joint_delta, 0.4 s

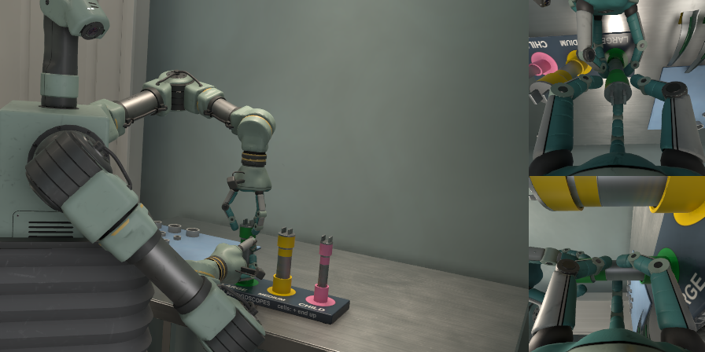R joints 46 9 -91 105 -26 -59 -49, 468 206 100, 70 71 0, -36 36 -86, 25, tips 0 -16 143, 13 1 141, -28 17 147. L joints 116 42 -119 110 -100 88 -163, 465 221 165, -1 -1 -100, -95 31 1, 46, tips 0 31 146, 25 -17 146, -28 -14 147. Torso joints 434. Base. Camera 33 -1167 520, 31 94 -16, 95 -30 8

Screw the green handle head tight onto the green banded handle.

R499504499507502497497509t500495501i505503501m496503500 L522501514494509535631501t500500500i502501501m501499500 B500500500
